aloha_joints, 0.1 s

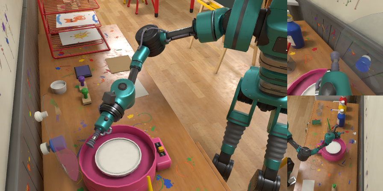R joints 40 71 -36 91 -24 -13 -109, 561 -436 228, 96 -2 -28, 11 -89 44, 40. Torso joints 414. Camera 876 -131 730, -70 -34 -63, -43 90 0
[0.691, 1.244, -0.621, 1.593, -0.414, -0.233, -1.900, 1.00, 0.414]

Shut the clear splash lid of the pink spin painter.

[0.883, 1.238, -0.814, 1.618, -0.372, -0.455, -1.942, 1.00, 0.416]
